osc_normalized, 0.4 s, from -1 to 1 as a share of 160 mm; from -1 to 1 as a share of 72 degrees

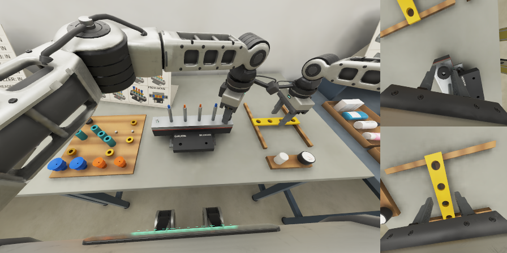R 447 -387 38, 0 0 -100, 100 0 0, 54. L 413 -153 96, 0 0 -100, -83 55 0, 38. Base. Head -3 52. Camera 115 -4 426, 61 -3 -79, -5 -100 0

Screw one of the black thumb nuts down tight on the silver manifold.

[0.000, 0.000, 0.000, 0.000, 0.000, 0.000, 0.02, 0.000, 0.001, 0.002, 0.000, -0.002, 0.665, 0.31, 0.000, 0.000, 0.000, 0.000, 0.000]
